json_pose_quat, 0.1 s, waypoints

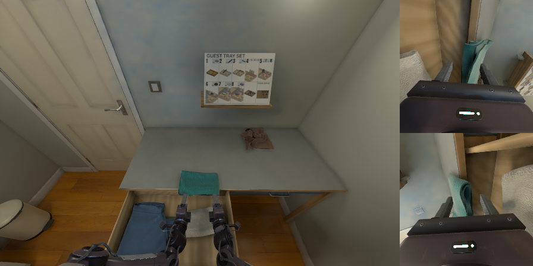R 429 -83 810, 92 8 -37, -38 0 -93, 66. L 429 84 805, 93 -8 -37, 37 0 93, 66. Base. Head 0 43. Camera 135 0 1618, 73 0 -68, 0 -100 0
{"right": {"position": [0.429, -0.083, 0.810], "rotation": [0.419, -0.602, 0.570, -0.370], "gripper": 0.066}, "left": {"position": [0.429, 0.084, 0.805], "rotation": [0.418, 0.601, 0.569, 0.374], "gripper": 0.066}, "base": [0.000, 0.000, 0.000], "head": [0.001, 0.750]}

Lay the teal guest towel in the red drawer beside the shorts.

{"right": {"position": [0.443, -0.083, 0.805], "rotation": [0.418, -0.604, 0.571, -0.366]}, "left": {"position": [0.443, 0.086, 0.795], "rotation": [0.416, 0.599, 0.571, 0.376]}, "base": [0.001, 0.000, 0.000], "head": [-0.009, 0.750]}
